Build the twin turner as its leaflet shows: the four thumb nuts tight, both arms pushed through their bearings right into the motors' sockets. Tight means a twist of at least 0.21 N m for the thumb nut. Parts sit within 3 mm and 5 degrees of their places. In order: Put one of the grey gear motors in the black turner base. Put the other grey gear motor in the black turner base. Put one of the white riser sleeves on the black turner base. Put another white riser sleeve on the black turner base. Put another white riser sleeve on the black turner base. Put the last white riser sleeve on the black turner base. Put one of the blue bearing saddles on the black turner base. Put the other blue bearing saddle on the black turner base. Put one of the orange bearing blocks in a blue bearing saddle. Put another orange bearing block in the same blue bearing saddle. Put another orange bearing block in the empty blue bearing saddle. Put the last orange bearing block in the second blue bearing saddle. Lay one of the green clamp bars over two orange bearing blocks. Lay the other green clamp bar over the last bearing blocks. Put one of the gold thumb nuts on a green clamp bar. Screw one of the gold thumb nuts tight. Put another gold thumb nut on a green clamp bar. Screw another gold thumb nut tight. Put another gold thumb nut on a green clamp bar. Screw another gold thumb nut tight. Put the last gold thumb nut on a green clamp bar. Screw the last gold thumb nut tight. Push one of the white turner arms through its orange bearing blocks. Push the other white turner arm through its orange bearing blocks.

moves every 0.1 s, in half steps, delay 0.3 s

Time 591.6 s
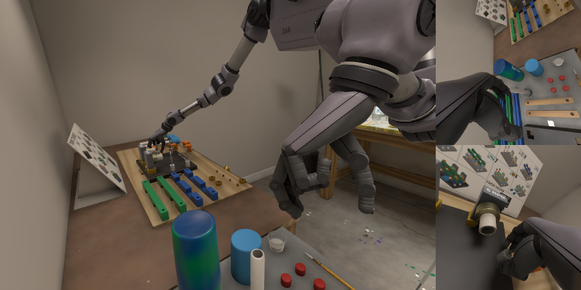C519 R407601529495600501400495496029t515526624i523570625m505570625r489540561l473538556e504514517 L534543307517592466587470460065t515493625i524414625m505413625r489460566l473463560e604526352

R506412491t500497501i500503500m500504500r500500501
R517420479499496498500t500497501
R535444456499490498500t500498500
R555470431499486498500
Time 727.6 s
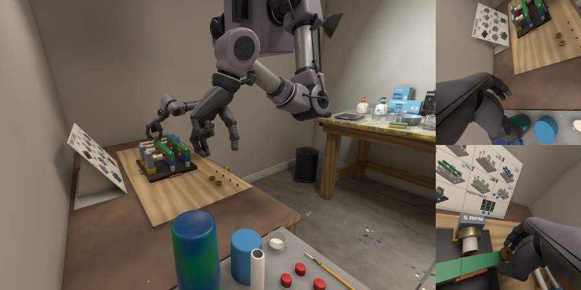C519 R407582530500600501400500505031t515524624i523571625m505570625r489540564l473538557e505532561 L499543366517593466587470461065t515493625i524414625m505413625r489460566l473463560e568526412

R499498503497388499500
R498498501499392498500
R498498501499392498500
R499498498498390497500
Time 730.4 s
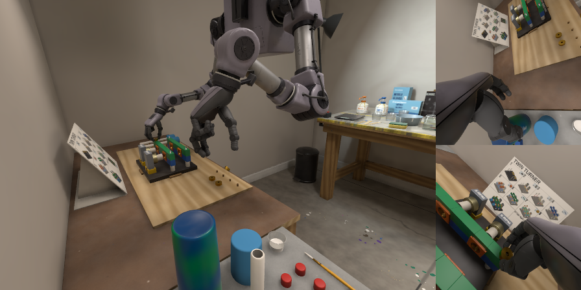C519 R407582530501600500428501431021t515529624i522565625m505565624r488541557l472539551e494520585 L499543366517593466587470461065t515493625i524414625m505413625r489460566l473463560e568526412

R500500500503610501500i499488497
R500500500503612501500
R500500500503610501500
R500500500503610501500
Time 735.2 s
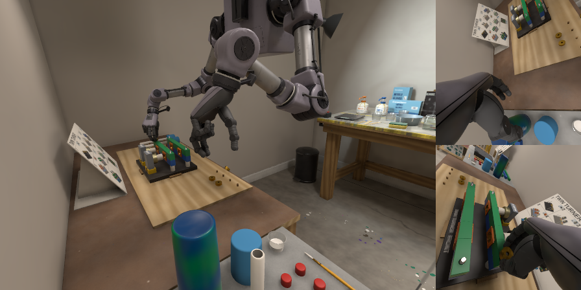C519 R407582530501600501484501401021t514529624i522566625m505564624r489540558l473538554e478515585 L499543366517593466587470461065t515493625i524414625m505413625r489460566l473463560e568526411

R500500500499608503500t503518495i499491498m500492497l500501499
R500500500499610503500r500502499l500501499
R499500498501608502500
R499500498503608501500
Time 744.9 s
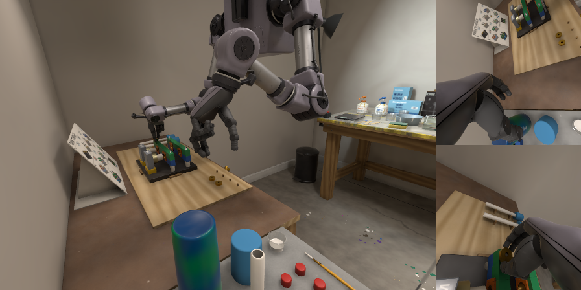C519 R407582530500600500490500600026t511526624i522566625m505568626r488542556l472540551e486531534 L498543366517592466587470461065t515493625i524414625m505413625r489460566l473463560e568526412

R503488498500498500500t502498500i500502500m500501500r500499505l500499504
R507466493500496500500m500502500r500499505l500499504
R510460490500486500500
R509472489500474500500
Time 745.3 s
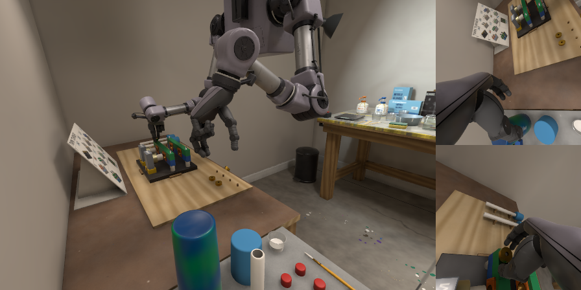C519 R407582530500600500490500599038t514520624i523574626m505573626r488541561l473539555e486531534 L499543366517592466587470461065t515493625i524414625m505413625r489460566l473463560e568526412

R510488490500466500500
R510494490500462500500
R512496489500462500500
R513498487500462500500
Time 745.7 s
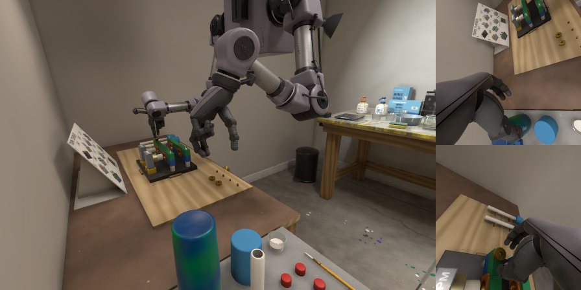C519 R408576528499600500483500599040t515519624i523574626m505575626r489540566l473538559e490532534 L498543366517592466587470461065t515493625i524414625m505413625r489460566l473463560e568526412

R513500487500464500500
R514500488500464500500
R515500487500462500500
R517500486500462500500
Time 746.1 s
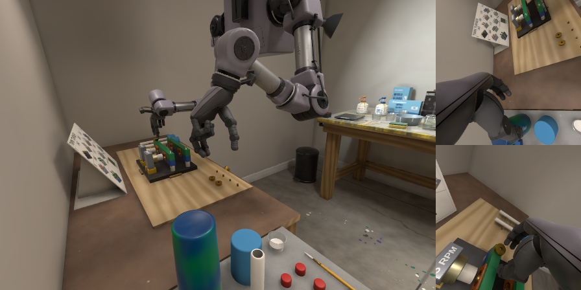C519 R411575526500600500457500590041t515519624i523575626m505575626r489540566l473538559e498533536 L499543366517592466587470461065t515493625i524414625m505413625r489460566l473463560e568526412

R514498485498462501500
R514498485498464501500
R514500485500464500500
R517502486500462500500
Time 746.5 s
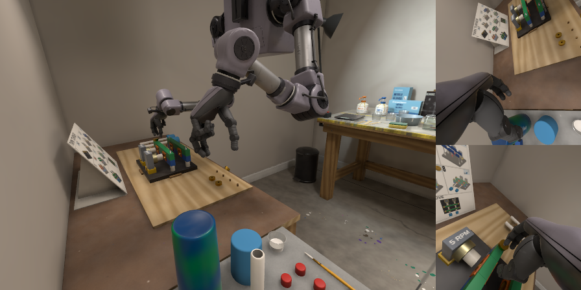C519 R414574523500600501434500575041t515519624i523575626m505575626r489540566l473538559e506534537 L499543366517592466587470461065t515493625i524414625m505413625r489460566l473463560e568526412

R515500487500462500500
R515498487498462501500
R514498485498462501500
R514500485500462500500
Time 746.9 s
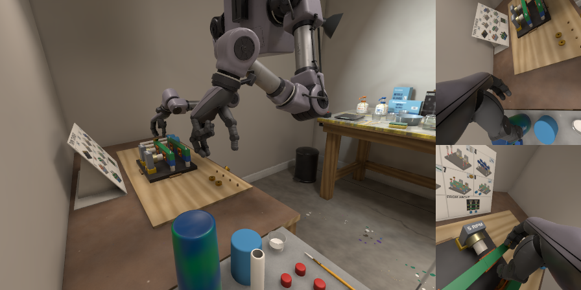C519 R417574520500600501416500555041t515519624i523575626m505575626r489540566l473538559e513534540 L499543366517592466587470461065t515493625i524414625m505413625r489460566l473463560e568526412

R514500485500462500500
R514500488500462500500
R514500488500464500500
R515498487499464498500
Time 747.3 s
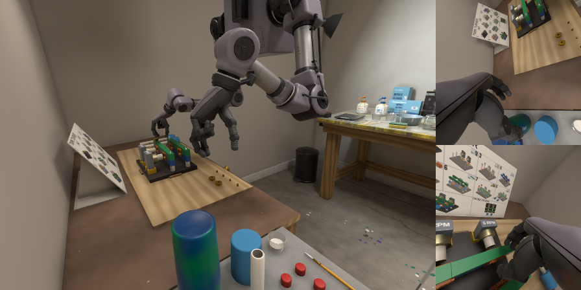C519 R420574517499600501403499526041t515519624i523575626m505575626r489540566l473538559e519533543 L499543366517592466587470461065t515493625i524414625m505413625r489460566l473463560e568526412

R514498485499462498500
R513500487498462501500
R514500485498462501500
R515500487499464498500
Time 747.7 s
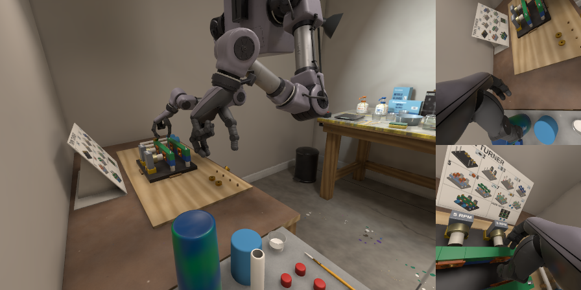C519 R423574514500600501400500499041t515519624i523575626m505575626r489540566l473538559e522533546 L499543366517592466587470461065t515493625i524414625m505413625r489460566l473463560e568526412

R515498487499464498500
R515498487500462500500
R514500485500462500500
R513500487500464500500
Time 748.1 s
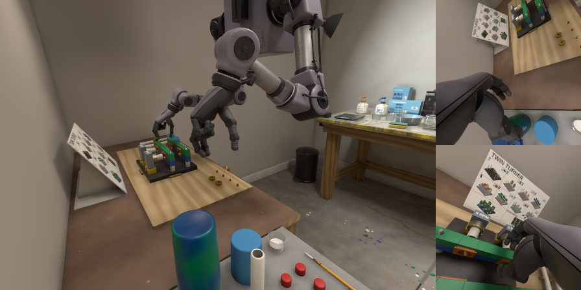C519 R426574511500600500404500471041t515519624i523575626m505575626r489540566l473538559e524532551 L499543366517592466587470461065t515493625i524414625m505413625r489460566l473463560e568526412

R514500485499462498500
R515498487499462498500
R513498487500462500500
R515500487500464500500
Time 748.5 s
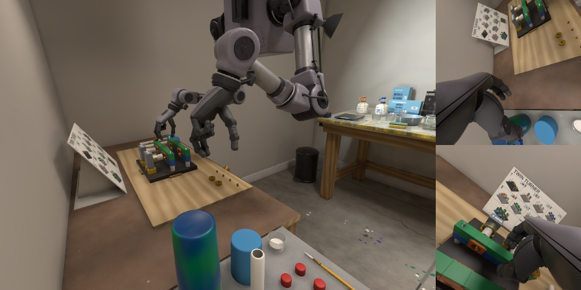C519 R429574508499600501416500446041t515519624i523575626m505575626r489540566l473538559e523531555 L499543366517592466587470461065t515493625i524414625m505413625r489460566l473463560e568526412

R514500485499464498500
R514498485499464498500
R513498487499462498500
R514498485499462498500
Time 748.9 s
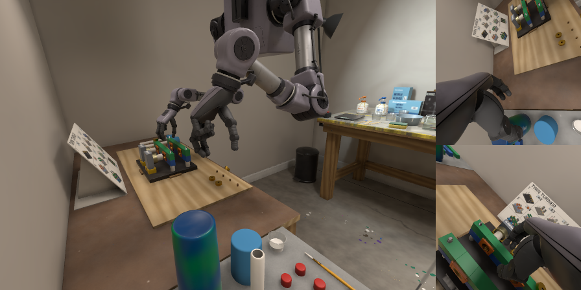C519 R433574505499600501434500425041t515519624i523575626m505575626r489540566l473538559e520531559 L499543366517592466587470461065t515493625i524414625m505413625r489460566l473463560e568526412

R514500488500462500500
R514500488500464500500
R513500487499468498500
R509498489499472498500
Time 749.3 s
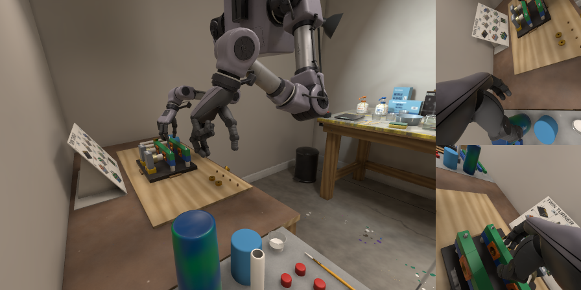C519 R436573502500600500457500410041t515519624i523575626m505575626r489540566l473538559e515531562 L499543366517592466587470461065t515493625i524414625m505413625r489460566l473463560e568526412

R509500492499478498500
R507500495500484500500
R504500495500490500500
hold
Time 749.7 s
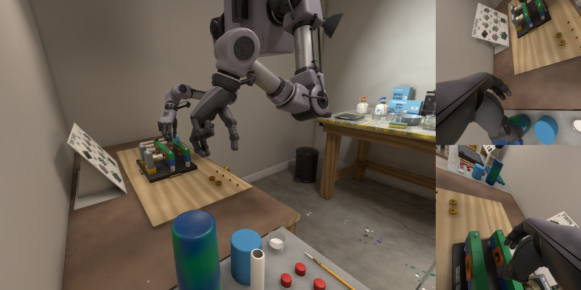C519 R438573499500600500480500402041t515519624i523575626m505575626r489540566l473538559e511531562 L499543366517592466587470461065t515493625i524414625m505413625r489460566l473463560e568526412

R500500500
hold
hold
hold
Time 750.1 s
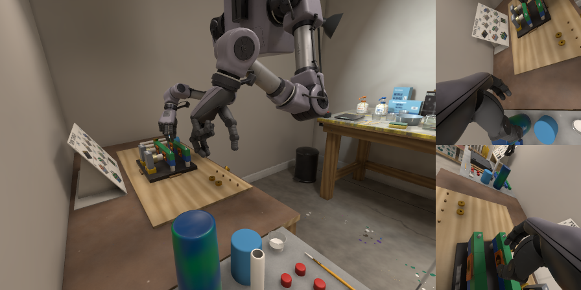C519 R439573498499600500488500401041t515519624i523575626m505575626r489540566l473538559e510532561 L499543366517592466587470461065t515493625i524414625m505413625r489460566l473463560e568526412

hold
R502500499
hold
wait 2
B500501500
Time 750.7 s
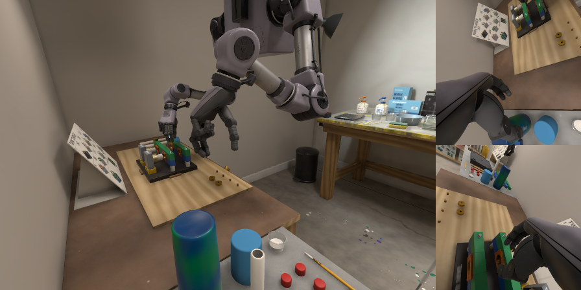C519 R439573498500600500487500401041t515519624i523575626m505575626r489540566l473538559e510532561 L499543366517592466587470461065t515493625i524414625m505413625r489460566l473463560e568526412

B498507500
B494518500
R503502498 B489531500
B486542499
B483551499
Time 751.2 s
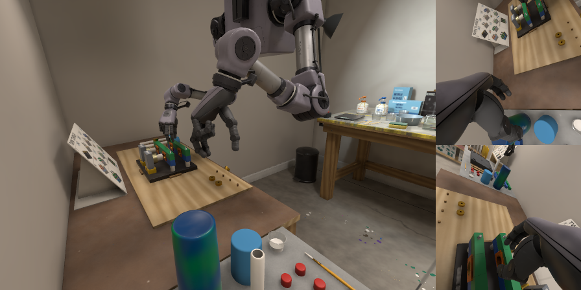C519 R440573497500600500487500401041t515519624i523575626m505575626r489540566l473538559e511532561 L500543365517593466587470461065t515493625i524414625m505413625r489460566l473463560e569526411

B481557499
B480560499
B480561499
B480560499
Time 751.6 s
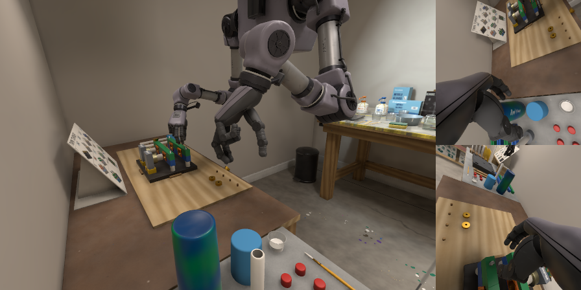C519 R453573487500600500487500401041t515519624i523575626m505575626r489540566l473538559e524532550 L512543355517592466587470461065t515493625i524414625m505413625r489460566l473463560e582526400

B482554499
B485545500
B488535500
B492523500
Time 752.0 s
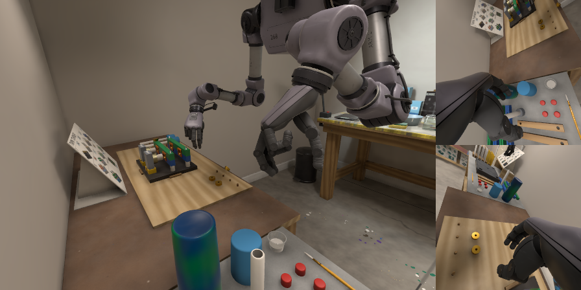C519 R477573468500600500487500401041t515519624i523575626m505575626r489540566l473538559e546532533 L536543336517592466587469461065t515493625i524414625m505413625r489460566l473463560e603526383

B496510499
hold
hold
hold
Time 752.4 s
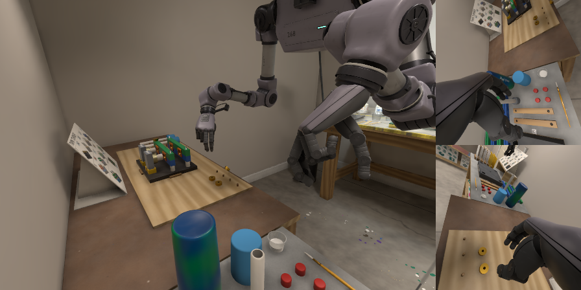C519 R488573460500600500487500401041t515519624i523575626m505575626r489540566l473538559e559532523 L547543327517592466587470461065t515493625i524414625m505413625r489460566l473463560e616526373

hold
hold
R500528500
R499558498
R501580497
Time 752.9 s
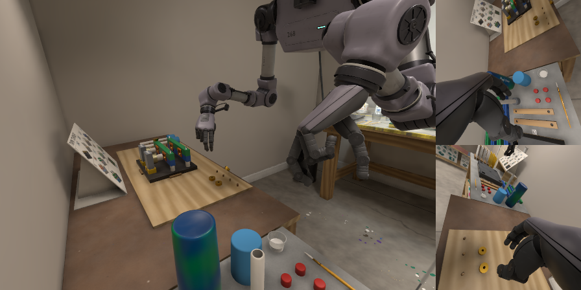C519 R488573460500600500487500401041t515519624i523575626m505575626r489540566l473538559e559532523 L546543328517592466587470461065t515493625i524414625m505413625r489460566l473463560e616526373

R499586496
R501578497
R501562497
R499544498
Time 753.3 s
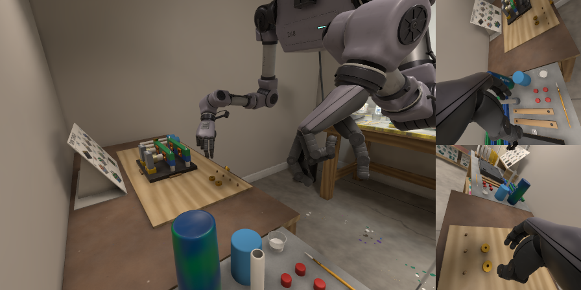C519 R488584460500600500487500401041t515519624i523575626m505575626r489540566l473538559e560532521 L546543328517592466587470461065t515493625i524414625m505413625r489460566l473463560e616526373

R499530498
R500514500
hold
hold
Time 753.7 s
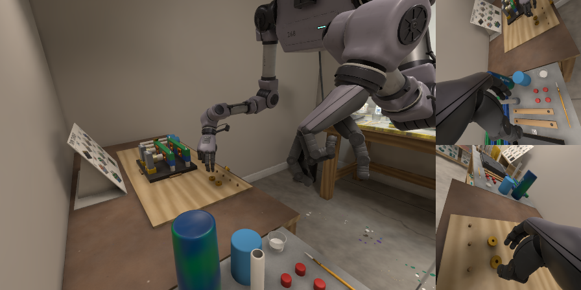C519 R488598459500600500487500401041t515519624i523575626m505575626r489540566l473538559e559533517 L546543328517592466587470461065t515493625i524414625m505413625r489460566l473463560e616526373

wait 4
R498500501
hold
hold
hold
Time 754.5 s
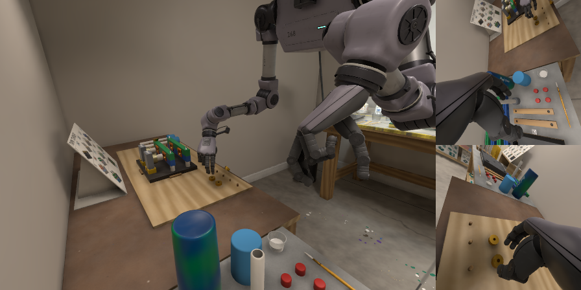C519 R488599459500600500487500401041t515519624i523575626m505575626r489540566l473538559e559533516 L546543328517592466587470461065t515493625i524414625m505413625r489460566l473463560e616526373

R498520501
R498538501502500499500t500502500i500498500m500497500
R500544500t500505500i499494500m500494500
R499536498t500508500i499491500m500491500
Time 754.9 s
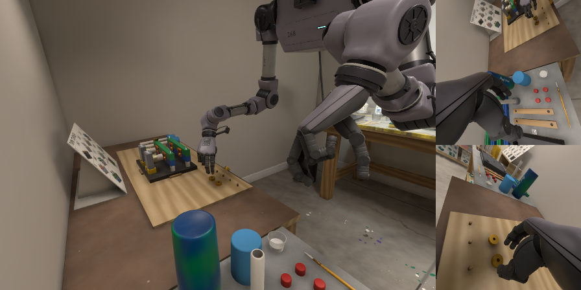C519 R488600459500600500487500401041t515519624i523575626m505575626r489540566l473538559e559533517 L546543328517592466587470461065t515493625i524414625m505413625r489460566l473463560e616526373

R500530500t500510500i499494500m500494500
R498520501t500504500i499494499m500494499
R500510500t500499500i500499500m500499500
R500504500t502511497i499493498m500494497r500500499l500500499
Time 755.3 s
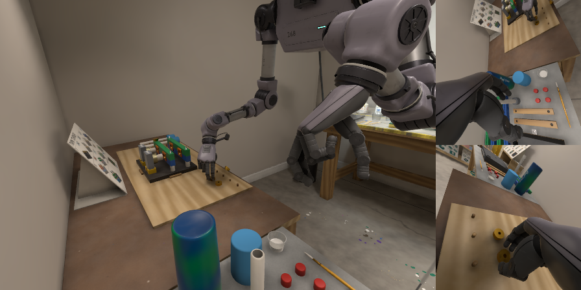C519 R487608460500600501487501401027t515525624i522567626m505568626r489540566l473538559e557533514 L546543328517592466587470461065t515493625i524414625m505413625r489460566l473463560e616526373

Rt503524492i499488496m500489495r500500497l500500497
Rt504531488i499484495m500486494
R500496500500498500500t503525491i499487496m500489496r500500497l500500498
R500470500500496500500t502520494i499488497m500491497r500500497l500500498
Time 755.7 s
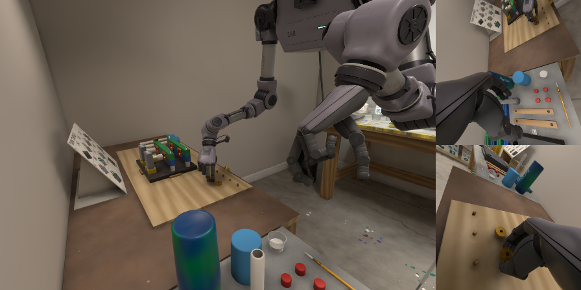C519 R487610460500600501487501401022t515527624i522565625m505564625r489540565l473538559e557533514 L546543328517592466587470461065t515493625i524414625m505413625r489460566l473463560e616526373

R500442500500492500500l500500498
R498424501500482500500t502519494m500491497r500500497l500500498
R497418502500470500500
R490422507500464500500t502521493r500501497l500501498
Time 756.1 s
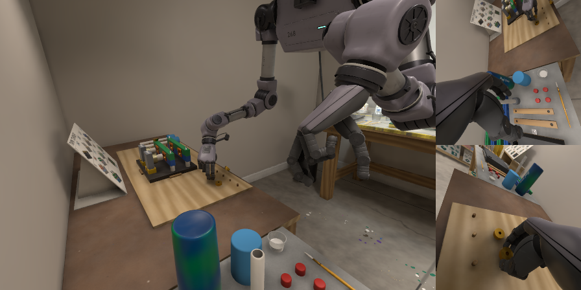C519 R487606460500600501489501401021t515529624i522565625m505564625r489540561l473538555e557533514 L546543328517592466587470461065t515493625i524414625m505413625r489460566l473463560e616526373

R486428512499462498500
R479436519499462498500
R472446526499464498500t502520494r500501498l500501498
R465456534501464497500
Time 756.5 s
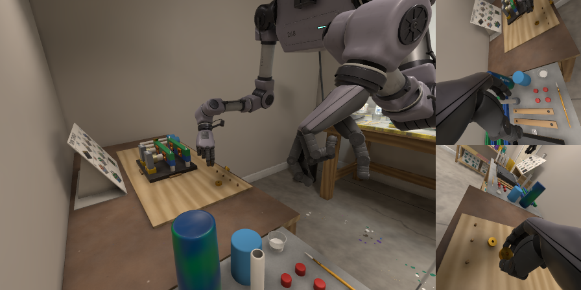C519 R486590461499600501510501400021t515529624i522565626m505564625r488541558l473538553e554532519 L546543328517592466587470461065t515493625i524414625m505413625r489460566l473463560e616526373

R459466540501464497500t502519494r500501499l500501499
R450474547500464500500
R444484553500464500500
R442492557499464498500t502518495i499489497m500492497r500501500
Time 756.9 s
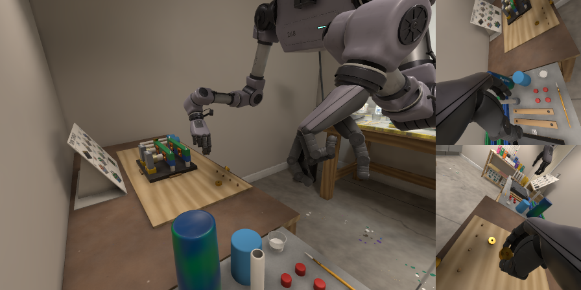C519 R480579467500600500536500407021t514528624i522565626m505564625r488542556l472539551e541530525 L546543328517592466587470461065t515493625i524414625m505413625r489460566l473463560e616526373

R444498553499464498500
R449502550500464500500t502516495m500493497
R453502544503466501500t503518494m500492497
R463502538503474501500
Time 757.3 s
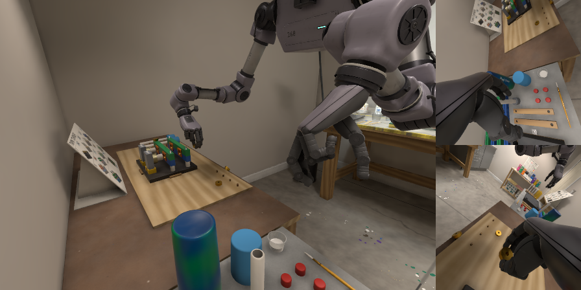C519 R470576476500600500556500417021t514528624i522565626m505564625r488543556l472540551e526524529 L546543328517592466587470461065t515493625i524414625m505413625r489460566l473463560e616526373

R468502532500482500500i499489496
R475504527500490500500t502516495m500493497
R479504519t501513496i499491497m500495498
R490504510t501515496m500494498
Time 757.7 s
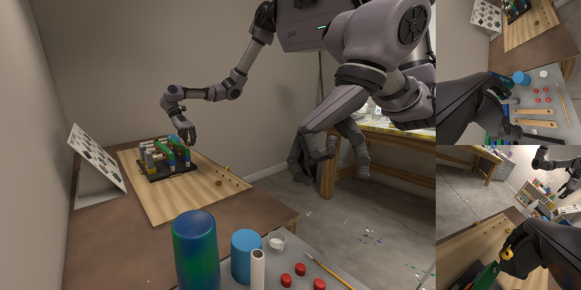C519 R461577486500600500574500433021t515528624i522565626m505564625r488543556l472540551e515520525 L546543328517592466587470461065t515493625i524414625m505413625r489460566l473463560e616526373

Rt502517495i499490497
Rt502518495m500493498
Rm500493497
hold
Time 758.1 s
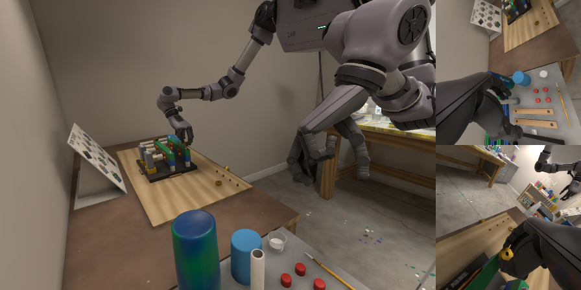C519 R456578490500600500577500436021t515528624i522565625m505564625r488543556l472540551e511518524 L546543328517592466587470461065t515493625i524414625m505413625r489460566l473463560e616526373

hold
hold
hold
hold
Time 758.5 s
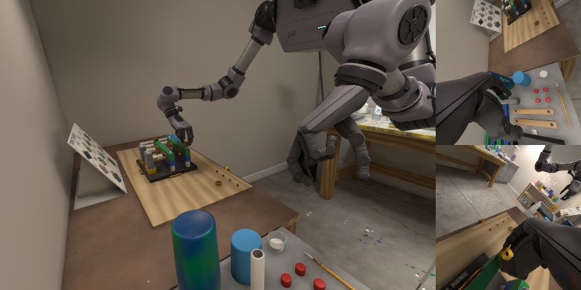C519 R456578490500600500577500436021t515528624i522565625m505563625r488543556l472540551e511518524 L546543328517592466587470461065t515493625i524414625m505413625r489460566l473463560e616526373

R497504499
R496508501502500499500
R496510501
R497508499
R500510500
R500508500
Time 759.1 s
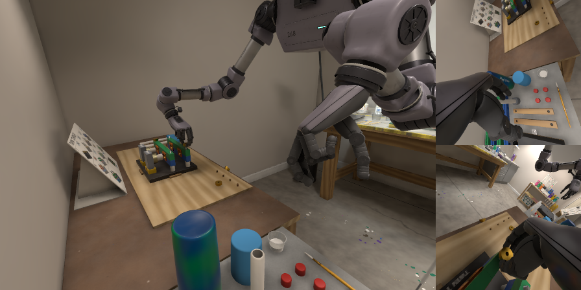C519 R456579490501600500577500436021t515528624i522565625m505563625r488543556l472540551e511518523 L546543328517592466587470461065t515493625i524414625m505413625r489460566l473463560e616526373

R500506500
hold
R500500500
hold
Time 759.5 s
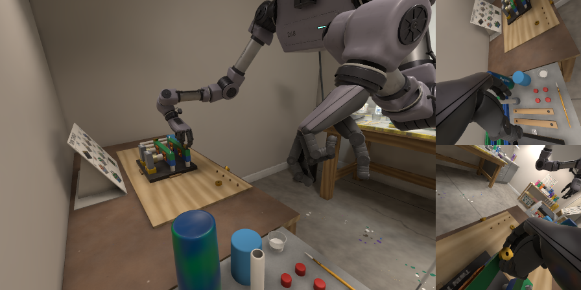C519 R456581490501600501577500436021t515528624i522565625m505563625r488543556l472540551e510518522 L546543328517592466587470461065t515493625i524414625m505413625r489460566l473463560e616526373

hold
R500504500
R500506500
R500504500
Rt502519495i499489497
Rt502521493i499487496m500492497
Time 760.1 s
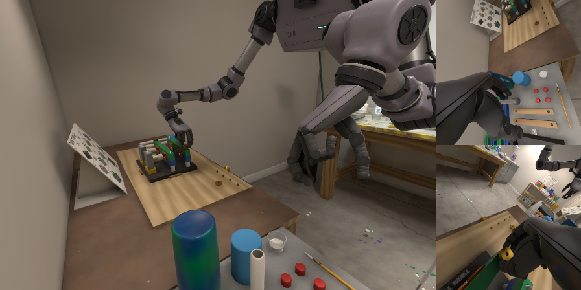C519 R456581490501600501577500436021t515528624i522565625m505564625r488543556l472540551e510518521 L546543328517592466587470461065t515493625i524414625m505413625r489460566l473463560e616526373

Rt503524492i499486496m500490497
R500502500500506500500i499486495m500490496
R500504500501544502500
R501504502501584502500t503523492m500491496
R501502502501606502500
R499502503498610501500
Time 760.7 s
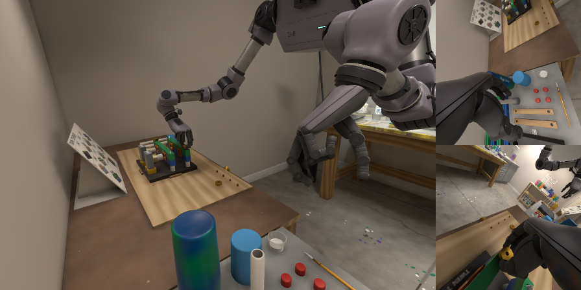C519 R456581490501600500576500435020t514528624i522565625m505563625r488543556l472540551e510518521 L546543328517592466587470461065t515493625i524414625m505413625r489460566l473463560e616526373

R501502502498610501500
R501504502498610501500
R500504500499610503500
R500502500499612503500
